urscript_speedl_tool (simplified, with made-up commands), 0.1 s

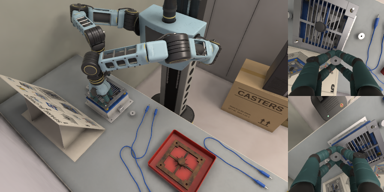R -221 674 687, 0 100 0, 30 0 -95, 0, tips 19 -5 131, 19 7 131, -19 5 131, -19 -8 130. L -203 674 515, 0 100 0, 93 1 -35, 0, tips 19 5 131, 19 -8 131, -19 -7 131, -19 6 131. Base. Camera 806, -3 78 62, 100 3 0

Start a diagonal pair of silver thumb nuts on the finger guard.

right: speedl(in_tool([0.001, -0.008, 0.057, 0.00, 0.00, 0.00]), a=5)
right: rq_move(255)
right: set_thumb([0.000, 0.000, 0.000])
right: set_index([0.000, 0.000, 0.000])
right: set_middle([0.000, 0.000, 0.000])
right: set_ring([0.000, 0.000, 0.000])
left: speedl(in_tool([-0.002, 0.005, 0.056, 0.00, 0.00, 0.00]), a=5)
left: rq_move(255)
left: set_thumb([0.000, 0.000, 0.000])
left: set_index([0.000, 0.000, 0.000])
left: set_middle([0.000, 0.000, 0.000])
left: set_ring([0.000, 0.000, 0.000])
set_base([0.000, 0.000, 0.00])
